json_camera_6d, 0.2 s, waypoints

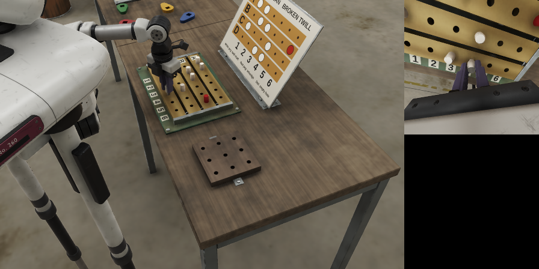R -120 -163 1295, 5 70 71, 77 42 -47, 16. Base. Camera 1722, -5 -70 -71
{"arm": {"position": [-0.120, -0.163, 1.295], "rotation": [0.633, -0.570, 0.524, 0.773, 0.425, -0.471], "gripper": 0.016}, "base": [0.000, 0.000, 0.000]}

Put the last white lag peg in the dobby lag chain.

{"arm": {"position": [-0.120, -0.153, 1.305], "rotation": [0.632, -0.571, 0.524, 0.773, 0.425, -0.471], "gripper": 0.000}, "base": [0.000, 0.000, 0.000]}
